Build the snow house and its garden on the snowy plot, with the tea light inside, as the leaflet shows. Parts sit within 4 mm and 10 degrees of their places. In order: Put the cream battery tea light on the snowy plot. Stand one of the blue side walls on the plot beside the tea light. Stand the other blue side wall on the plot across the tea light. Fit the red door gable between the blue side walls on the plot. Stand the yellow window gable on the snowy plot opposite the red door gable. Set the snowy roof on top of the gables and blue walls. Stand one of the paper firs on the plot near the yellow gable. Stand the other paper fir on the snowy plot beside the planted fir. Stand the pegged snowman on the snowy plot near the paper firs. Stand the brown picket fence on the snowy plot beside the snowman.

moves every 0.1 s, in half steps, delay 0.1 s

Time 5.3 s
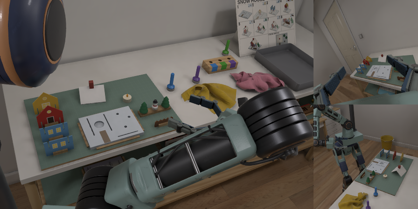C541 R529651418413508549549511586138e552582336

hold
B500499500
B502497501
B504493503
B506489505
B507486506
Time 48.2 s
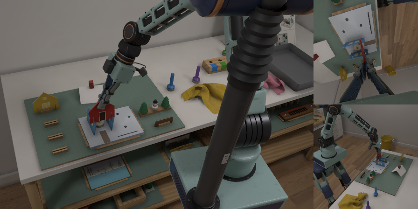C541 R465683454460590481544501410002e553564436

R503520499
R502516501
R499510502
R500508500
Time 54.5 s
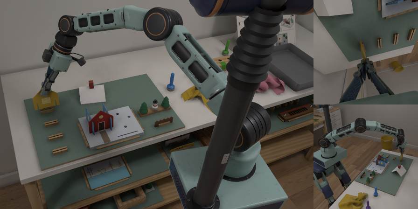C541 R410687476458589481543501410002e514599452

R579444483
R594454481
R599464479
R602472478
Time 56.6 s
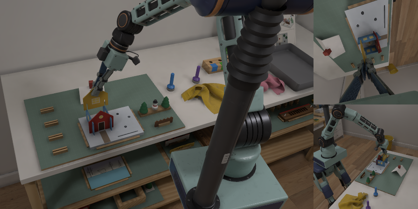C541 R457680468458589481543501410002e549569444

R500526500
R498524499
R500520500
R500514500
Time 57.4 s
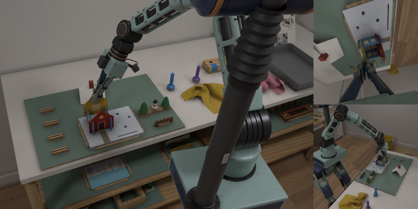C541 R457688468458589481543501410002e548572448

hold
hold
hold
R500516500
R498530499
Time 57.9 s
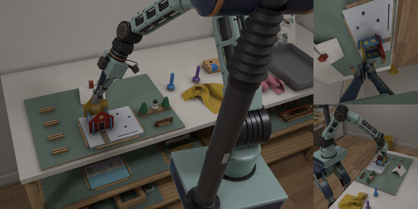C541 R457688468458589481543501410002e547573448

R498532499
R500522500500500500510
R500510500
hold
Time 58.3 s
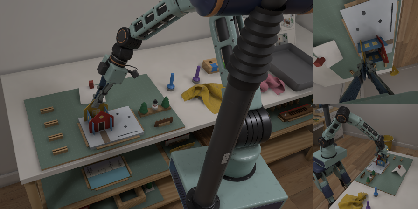C541 R457694468458589481543501410011e546576451

hold
R502498501
R509482504
R516464508
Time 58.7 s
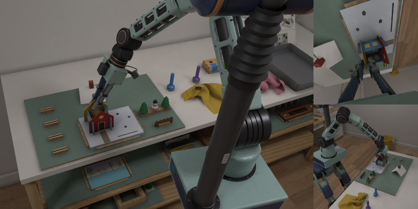C541 R457694468458589481543501410016e547575450

R523452513
R523452522500500500524
R510460549500504500500
R496472576498508499500
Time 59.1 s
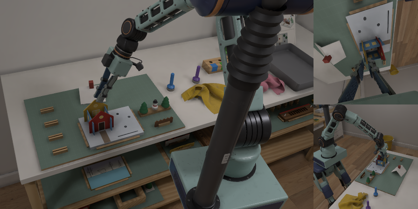C541 R461683474458589482542501409022e551571447

R487488591498512499500
R482498596501514498500
R479504594501512498500
R476512591500512500500
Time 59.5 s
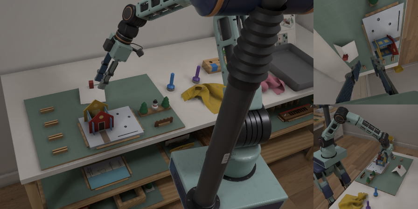C541 R458681492457589484535500406040e547578455

R474526581502512501500
R477534562503510499500
R481530535502508501500
R488524516
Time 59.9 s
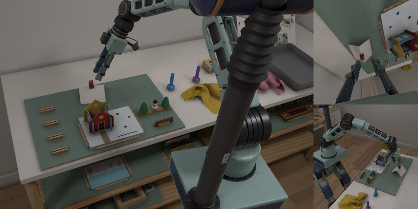C541 R453687507457589487528500404040e542589462

R496512505502502501500
R498504499
hold
hold
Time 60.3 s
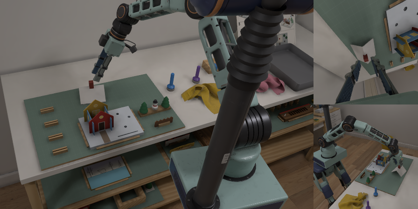C541 R452689508456589488526500404040e541589462

R492514498
R482528496
R478538494
R482536496
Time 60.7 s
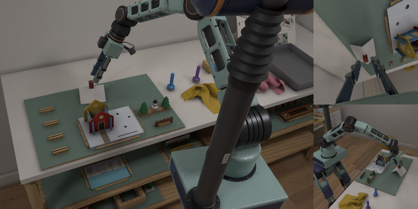C541 R450693508456589488526500404040e539593464

R487528496
R490518497
R496510498
hold
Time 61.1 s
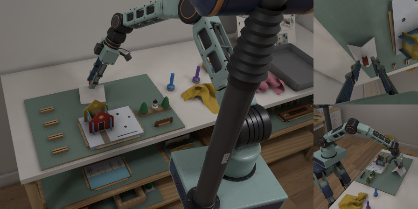C541 R447699507456589488526500404040e537595465

hold
hold
R500500500500500500471
hold
hold
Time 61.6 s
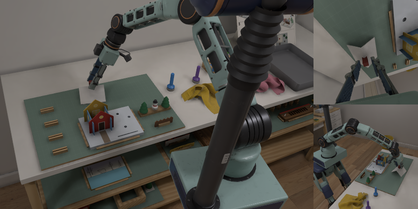C541 R447699507456589489526500404031e537595465

hold
hold
hold
R500496500
R500474500500504500500e496482485
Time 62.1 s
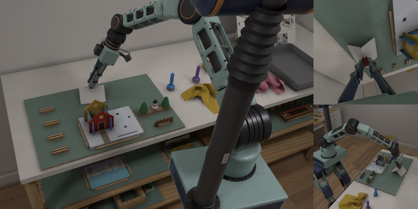C541 R447698507456589489526500404017e537595464

R501450498500510500500
R503434488500518500500
R504428482500528500500
R508428475501536498500
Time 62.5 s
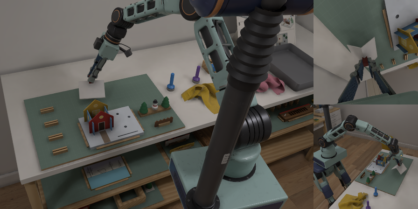C541 R447687505455589493516501401017e538584456

R508434470499538497500
R509440464498538499500
R510446461500538500500
R514450453500538500500
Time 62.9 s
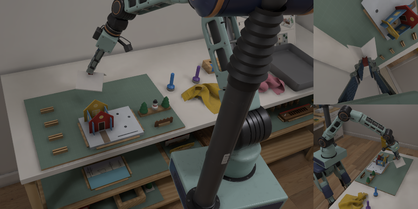C541 R450672497455589508484500401017e540570441

R514454449500538500500
R515460447501538498500
R516466443499538497500
R518474440498538499500
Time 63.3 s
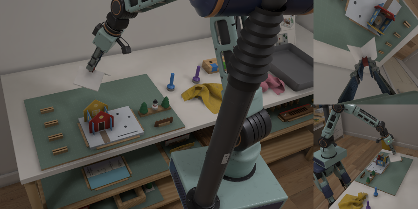C541 R452664487458589519460501408017e542560422

R518480440500538500500
R518490435501540498500
R516500435501538498500
R517514437498538499500
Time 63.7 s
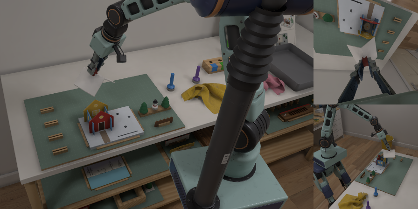C541 R457661471466589531433501426017e545556408

R516528443498540499500
R512544452500540500500
R509552464500536500500
R507554477500528500500
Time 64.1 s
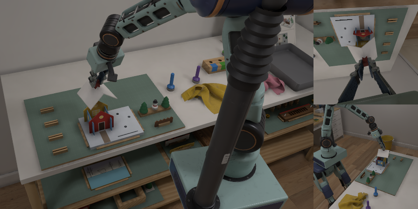C541 R460669461476589539415500448017e541557402

R505548489500518500500
R503536495497512501500
R501522498
R501508498500502500500
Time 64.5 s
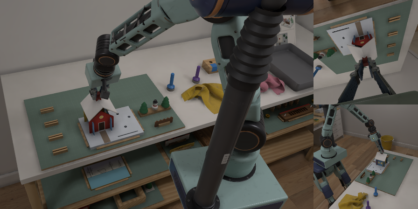C541 R460677459480589540410499456017e535559402

hold
hold
hold
R498508499
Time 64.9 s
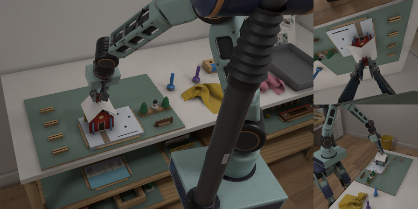C541 R460678459480589541410500457017e535559402

R497518496
R497520496
R498516499
R500512500
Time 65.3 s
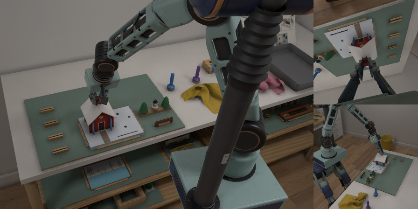C541 R460681459480589541410500457017e532560402

R500510500
hold
hold
hold
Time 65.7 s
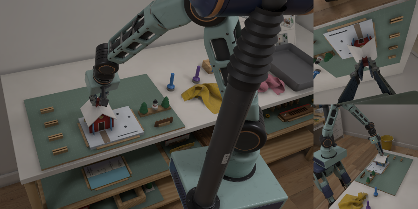C541 R460682459480589541410500457017e531560402

R500502500500500500515
hold
hold
hold
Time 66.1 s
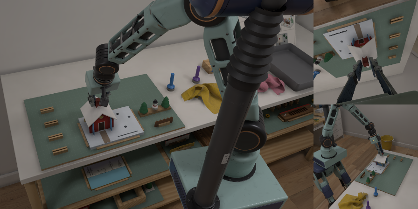C541 R460683459480589541410500457033e531560402

R501496498
R504478491
R510458485501500498512
R520442490498494490500
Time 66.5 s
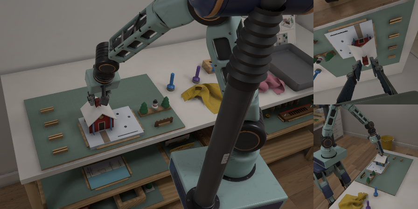C541 R461678457480589541410500456036e535558401

R528440502495486482500
R536454513493480479500
R542474518492476476500
R543488521489472477500
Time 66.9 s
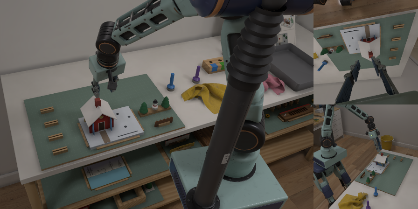C541 R470668459490594534420512442045e544556403

R543496521487472480500
R545502522485472484500
R545506522485470486500
R544510524484468488500
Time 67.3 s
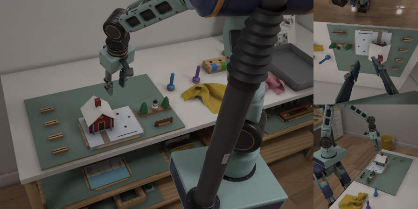C541 R478668463494597523434514426045e546556406

R544512524482468491500
R544514524482468496500
R544516524483468498500
R540518524486468502500
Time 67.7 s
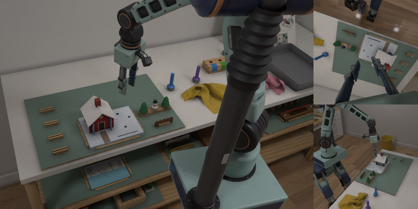C541 R489671470494600508457505410045e547556412

R538518523487466505500
R540520524488466507500
R538522523490466511500
R536524522491466514500
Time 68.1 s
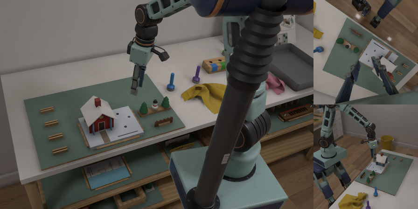C541 R496675474488599498478496403045e549557418

R535524519494468517500
R534526521496468518500
R532526520499470520500
R529528518503470521500
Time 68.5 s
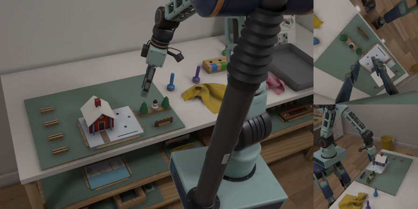C541 R504681479477597491502491400045e553559425

R527532518505470522500
R524536518506474521500
R519540516506478519500e512514539
R509536509508484515500
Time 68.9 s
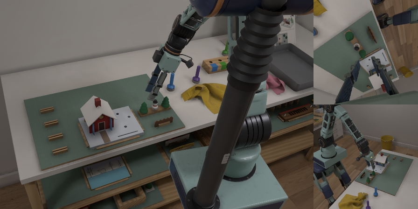C541 R509690483463592489524498403045e556562433

R503530504506490510500
R499516502
hold
hold
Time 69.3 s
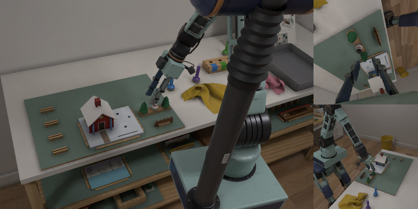C541 R509693484460591490526500404045e557563437

R500498500500498500500
R500500500
R500500500500500500500
R498504499
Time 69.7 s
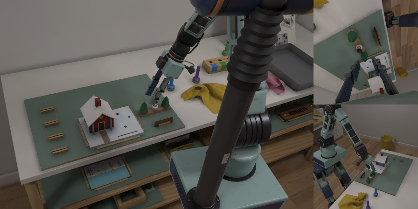C541 R509693484460591489527501404045e557563437

R492520503501500498500
R485538504
R481546502501500498500
R483546498
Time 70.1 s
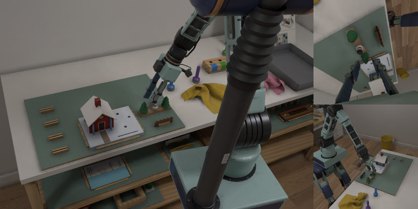C541 R506701484461592490527501404045e555566442

R484538497
R487528496
R493514497
hold
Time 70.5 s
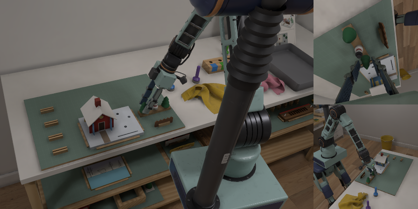C541 R503706483461592490527501404045e553570446

hold
R502500501500500500480
hold
hold
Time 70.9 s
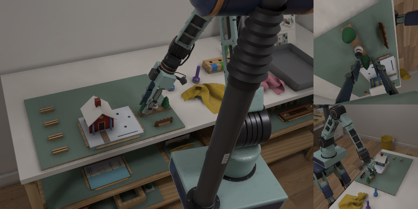C541 R504706483461592490527501404032e554570446

hold
hold
hold
R496482500
R487464498
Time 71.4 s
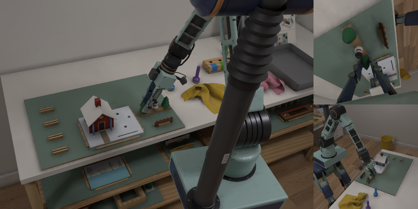C541 R503705484461592490527501404028e554569445

R458460491
R427468485
R409482482
R409496481
